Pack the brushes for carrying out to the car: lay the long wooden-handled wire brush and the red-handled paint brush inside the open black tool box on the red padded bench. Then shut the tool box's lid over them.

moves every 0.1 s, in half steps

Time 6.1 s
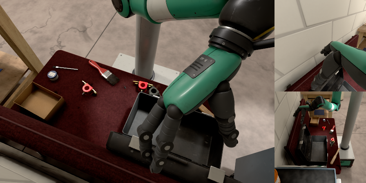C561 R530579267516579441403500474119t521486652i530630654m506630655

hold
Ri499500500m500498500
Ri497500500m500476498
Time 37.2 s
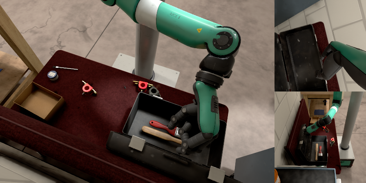C561 R534624282444579476523487404032t522522653i522595655m509554593

R479488431498482501500
R485494446498488501500
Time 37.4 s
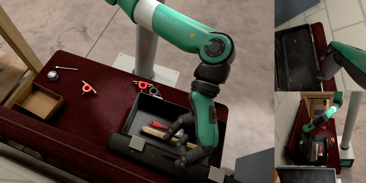C561 R531623274445579472530487405032t522522653i522595655m509554593

R491498469
hold
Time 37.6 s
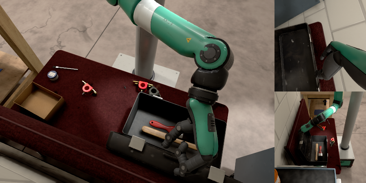C561 R530622270446579471532487406032t522522653i522595655m509554593

R500502500498498501500
hold
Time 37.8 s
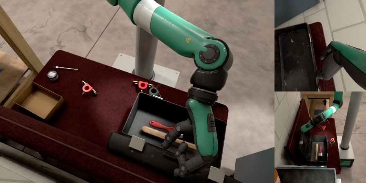C561 R530623270446579470533487406032t522522653i522595655m509554593

hold
R504516505t499503500i500497500
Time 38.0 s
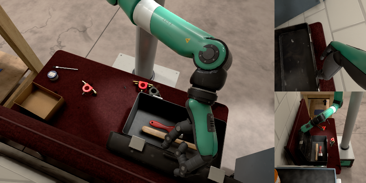C561 R530623270446578470533487406032t522522653i522595655m509554593

R505532509t499505500i500494500
R505532509
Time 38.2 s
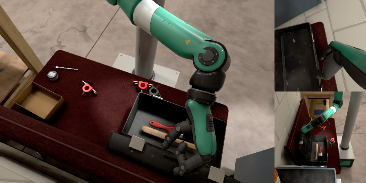C561 R531626271446578470533487406029t521524653i522592655m509554593

R505524509t500504500i500495500
R506510511497498499500i500496499
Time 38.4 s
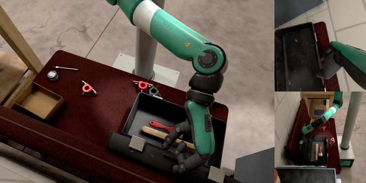C561 R531629272446578470533486406025t521526653i522590655m509554593

R506500517497496499500t501510498i502489498m500500497
R509496524495494498500t502516497i503481496m500499496
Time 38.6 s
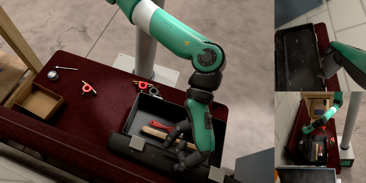C561 R532628273446578468534485407023t521529653i522590655m509555592

R512496532492492496500t501516497i503480496
R514498544492490496500t500509498i502484497m500500496
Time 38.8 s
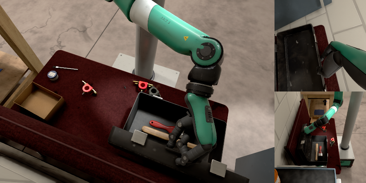C561 R534627276448577463536480409010t523538651i523585654m509554589

R518500555492488496500t498489502i499503501m500500503
R522504567492486495500t498485503m500500503
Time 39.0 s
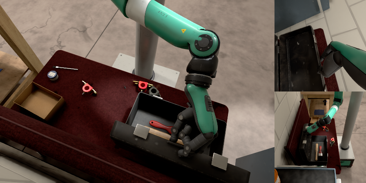C561 R536626281451576457539476411009t523539651i523584654m509554588

R524508572491484493500t498485503i499505501
R526512578490482489500t500496501m500501502
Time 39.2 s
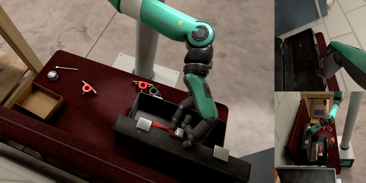C561 R538626289455575451544470415024t521527654i522591656m509554591

R529516581489480487500i500498499
R527524582489478487500t501503499i501496499
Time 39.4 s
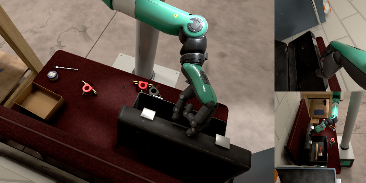C561 R542627297463574444548463420025t521527654i522591655m509554592

R526530578489478487500i501496499
R522534573488478485500i501496499
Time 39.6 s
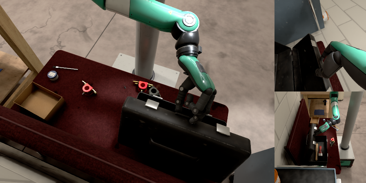C561 R545629306472572437552456427022t521529653i522589655m509555592

R520538567488478485500
R516544562491478486500
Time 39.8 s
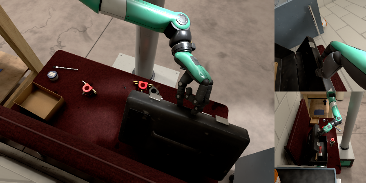C561 R548633313481570431556449434021t522529653i523587654m509555592

R517550560491478486500i500501500
R516556556489476487500t500505499i500497500m500500499
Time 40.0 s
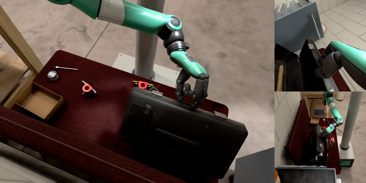C561 R550638319491567427558444441021t522528653i523586654m509555592

R515560552490474489500t500510498i500493499m500499496
R511562547493474492500t500512497i501490498
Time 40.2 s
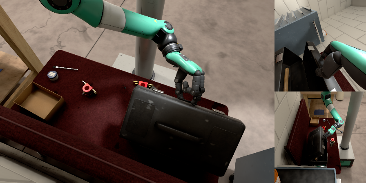C561 R552645325501564423561439450018t522531653i523584654m509554591

R511564543494476494500t499498501i499503501m500500502
R509566537496478495500t499493502m500500503
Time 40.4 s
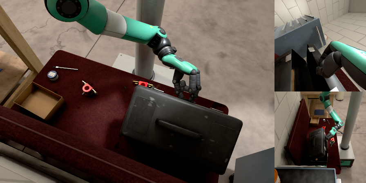C561 R554652329510561422563435458011t523535652i523580653m509554589

R507566531497478497500t498491502i499508502
R504562522499482498500t498494500m500501501
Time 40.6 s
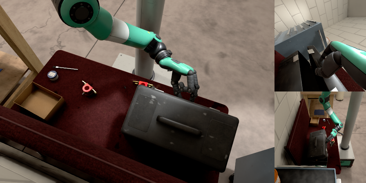C561 R555659333518560422566433464021t524529654i522587655m509554592

R504560518501486497500t496496500i500501500
R503554514504492499500t496498500
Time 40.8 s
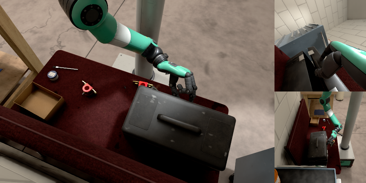C561 R556665335523559423567432468025t523525654i522587655m509554593

R502548512508496499500t496500500
R502542510510500498500t497503500
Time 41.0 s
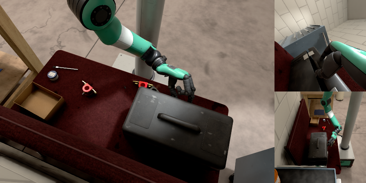C561 R556671336525560424567432468026t521524654i522588655m509555593

R500538506510502498500t498504499
R501538502508502499500
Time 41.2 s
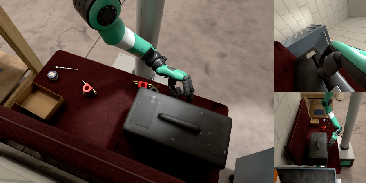C561 R556675338525563426566433465020t518530653i522588655m509555593

R500534500508500497500t502498500
R501524502506500500500t502500500i500499500
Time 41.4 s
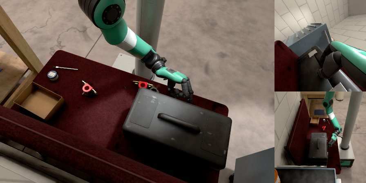C561 R556678338526564428565433464023t519528653i522589655m509555593

R500522500
R500514500
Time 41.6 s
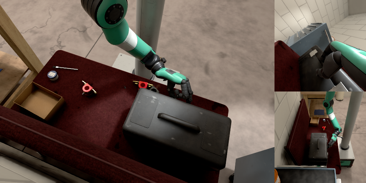C561 R557680338526564428564433464024t521528653i522592655m509555593

R499510498503502503500i501493499
hold
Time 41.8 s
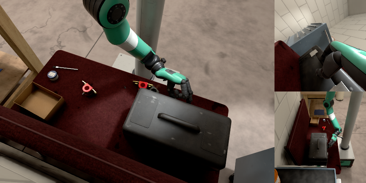C561 R557680338526564428564433463025t521528653i521593655m509555593

Ri501490499
R499506498503500503500t501495500i501494499
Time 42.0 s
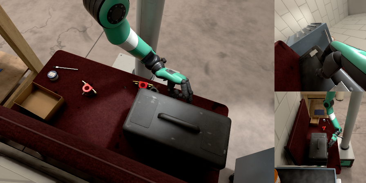C561 R557680338526564428564433463025t521529653i521593655m509555593

R503496509503500501500t501490500i501501499
R509482520500500500500t500485500i500508499
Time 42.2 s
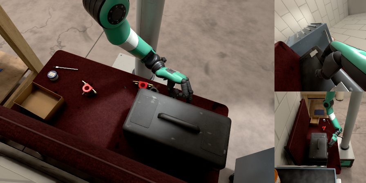C561 R557679340527564428564433463030t522522653i522591654m509555593

R520464514t500482500i500518500
R527454503503498501500t500483500i499519500
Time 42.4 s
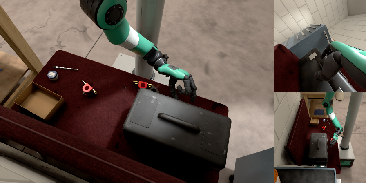C561 R560675341526565428564433463047t521512653i522604655m509555593

R537440495
R547426496i500506500
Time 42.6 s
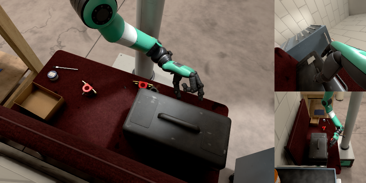C561 R564668340526566429565434463058t522504653i521612654m509555593

R552416498
R555414499
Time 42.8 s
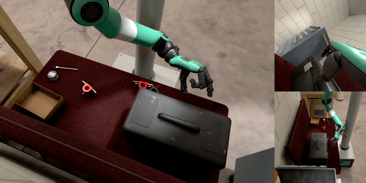C561 R570659340526566429565434463060t521503653i522613655m509555593

R554420497497500499500
R551430499
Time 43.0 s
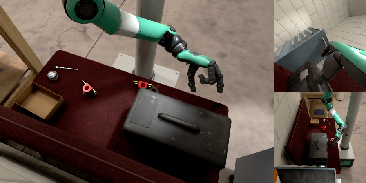C561 R576650340526565429565434463060t521503653i522613655m509555593

R540442498497500497500
R529456498
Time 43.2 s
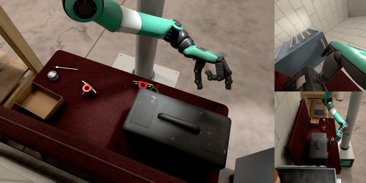C561 R580645340526565428565433463060t521503653i522613655m509555593

R515476499497500499500
hold
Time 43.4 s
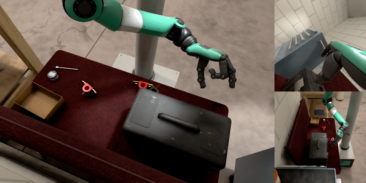C561 R581643340526564428564433463060t521503653i522613655m509555593

hold
hold
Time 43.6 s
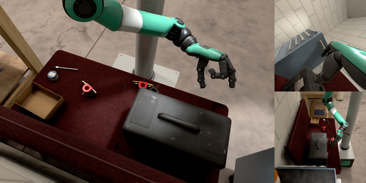C561 R581643340526564428564433464060t521503653i522613655m509555593

hold
hold
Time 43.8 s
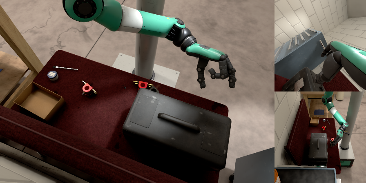C561 R581643340526564428564433464060t521503653i522613655m509555593

hold
hold
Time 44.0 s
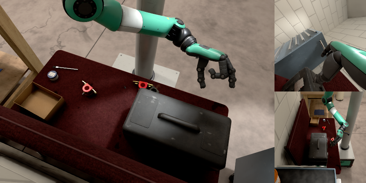C561 R581643340526564428564433464060t521503653i522613655m509555593

hold
hold
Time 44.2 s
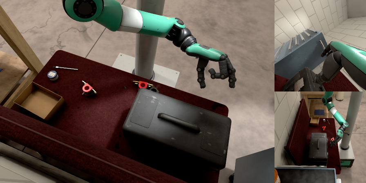C561 R581643340526564428564433464060t521503653i522613655m509555593

done
